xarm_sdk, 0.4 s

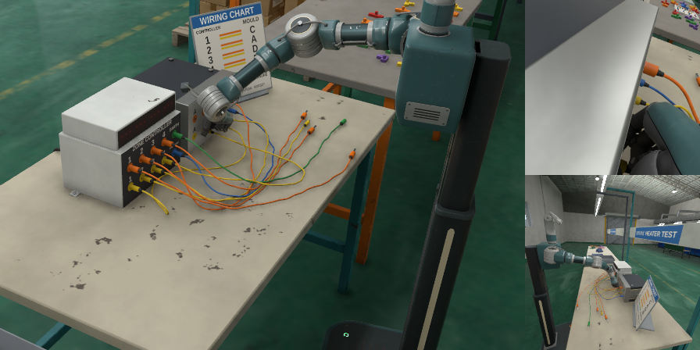R 655 -160 893, 33 -11 -94, -23 -97 4, 0, tips 15 37 105, 18 58 109, 7 45 63, -10 43 56, -22 42 51. Base. Camera 110 1688 1948, 16 -83 -53, -97 -23 7
arm.set_servo_cartesian([654.8, -159.6, 893.0, 177.6, -20.1, -12.5])
arm.set_gripper_position(0)
arm.move_thumb(14.6, 37.0, 105.5)
arm.move_index(18.2, 57.6, 109.0)
arm.move_middle(6.5, 44.7, 62.7)
arm.move_ring(-10.2, 43.0, 55.9)
arm.move_little(-21.8, 41.9, 50.6)
base.move(0.0, 0.0, 0.0)

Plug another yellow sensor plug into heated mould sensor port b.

arm.set_servo_cartesian([653.2, -159.5, 892.8, 177.7, -20.2, -12.3])
arm.move_thumb(15.0, 35.7, 105.7)
arm.move_index(18.2, 58.4, 109.0)
arm.move_middle(6.6, 44.4, 62.8)
arm.move_ring(-10.6, 42.8, 55.7)
arm.move_little(-21.4, 41.9, 50.5)
base.move(0.1, -0.1, -0.1)
